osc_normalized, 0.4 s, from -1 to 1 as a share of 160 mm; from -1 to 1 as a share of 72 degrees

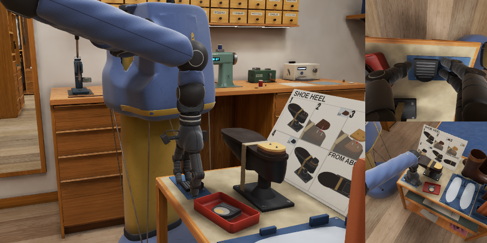R 589 -308 29, -4 1 -100, -96 29 4, 67, tips 0 -45 176, 15 44 178, -15 44 178. Camera 1324 -863 416, -79 57 -22, 59 81 0

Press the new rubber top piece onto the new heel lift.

[0.002, -0.001, -0.001, 0.000, 0.000, 0.000, 0.25, 0.000, 0.030, 0.000, 0.000, -0.034, 0.000, 0.000, -0.029, 0.000]
